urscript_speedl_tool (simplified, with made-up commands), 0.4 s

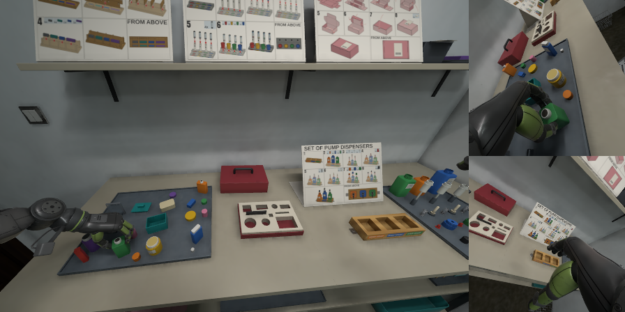R 383 141 159, 0 100 -1, 17 1 99, 96, tips 15 -12 123, 21 106 124, 4 106 125, -13 107 122, -28 104 102. L -405 535 319, 0 100 0, -87 0 -49, 33, tips 15 -23 124, 23 -71 125, 6 -71 125, -10 -42 57, -21 -41 52. Base. Head 10 30. Camera 606, 0 50 86, 100 0 0

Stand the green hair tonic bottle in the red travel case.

right: speedl(in_tool([0.000, -0.001, 0.000, 0.00, 0.00, 0.00]), a=5)
right: rq_move(0)
right: set_thumb([0.000, 0.000, 0.000])
right: set_index([0.000, 0.000, 0.000])
right: set_middle([0.000, 0.000, 0.000])
right: set_ring([0.000, 0.000, 0.000])
right: set_little([0.000, 0.000, 0.000])
left: speedl(in_tool([0.002, -0.011, -0.035, 0.00, 0.00, 0.00]), a=5)
left: rq_move(207)
left: set_thumb([0.000, 0.000, 0.000])
left: set_index([0.000, 0.000, 0.000])
left: set_middle([0.000, 0.000, 0.000])
left: set_ring([0.000, 0.000, 0.000])
left: set_little([0.000, 0.000, 0.000])
set_base([0.000, 0.000, 0.000])
set_head([0.00, 0.00])
